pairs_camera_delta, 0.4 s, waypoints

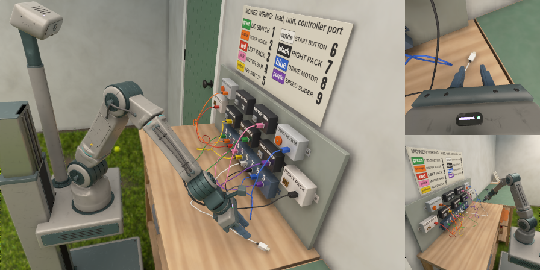R 137 302 842, 62 70 36, -3 48 -88, 36. Base. Camera 1562, 7 -87 -48

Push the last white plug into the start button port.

position x=+55 y=+52 z=+31 rotation rx=-1.5 ry=+11.2 rz=+7.9 | base forward=+0 left=+0 turn_left=+0.0
